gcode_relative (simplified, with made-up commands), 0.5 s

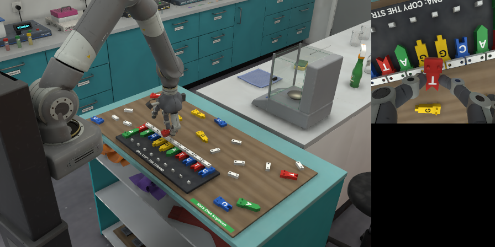R 544 -24 101, 3 4 -100, 44 90 5, 20, tips 0 -24 176, 30 111 167, 0 20 178, -30 111 167. Base. Camera -447 -903 945, 66 53 -53, 63 -78 0

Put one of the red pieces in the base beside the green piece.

G91 G1 X-52.5 Y117.3 Z-12.8 A-0.2 B0.2 C13.1 S5.5
